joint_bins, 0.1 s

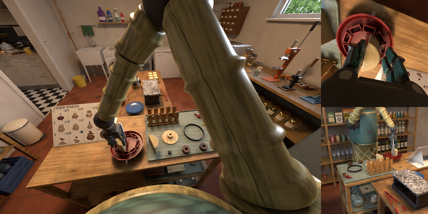R joints 136 -14 44 114 -54 -32 88, 533 194 154, 11 -1 -99, -2 100 -1, 55. Torso joints 665. Base. Head -8 40. Camera 135 -12 743, 76 -11 -64, -14 -99 0

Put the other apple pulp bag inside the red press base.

132 133 130 135 127 129 125 125 128 128 128 128 128 128
